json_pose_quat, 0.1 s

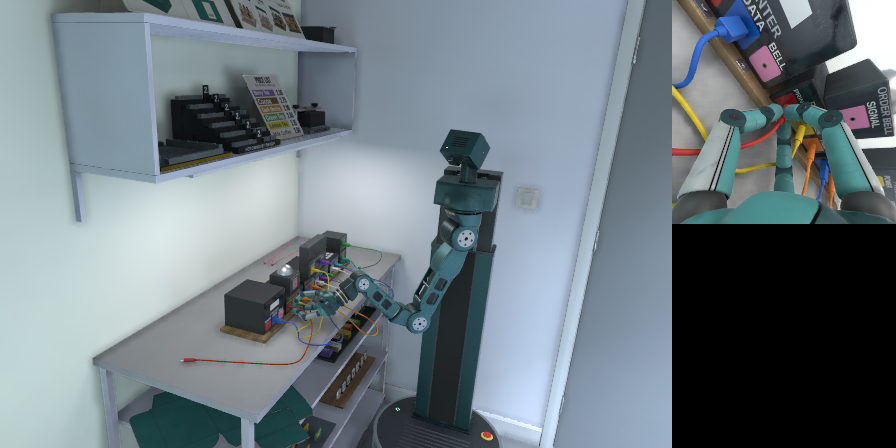R 361 -479 884, 10 -94 -33, -86 -25 45, 5, tips 0 -11 151, 8 4 150, -10 6 150. Base. Camera 1726 222 1671, -88 -37 -30, -39 92 4
{"arm": {"position": [0.361, -0.479, 0.884], "rotation": [0.482, 0.722, -0.380, 0.319], "gripper": 0.005, "thumb": [0.000, -0.011, 0.151], "index": [0.008, 0.004, 0.150], "middle": [-0.010, 0.006, 0.150]}, "base": [0.000, 0.000, 0.000]}

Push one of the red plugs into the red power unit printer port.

{"arm": {"position": [0.359, -0.491, 0.882], "rotation": [0.482, 0.723, -0.380, 0.319], "gripper": 0.034, "thumb": [0.000, 0.019, 0.130], "index": [-0.026, -0.014, 0.117], "middle": [0.024, -0.014, 0.118]}}
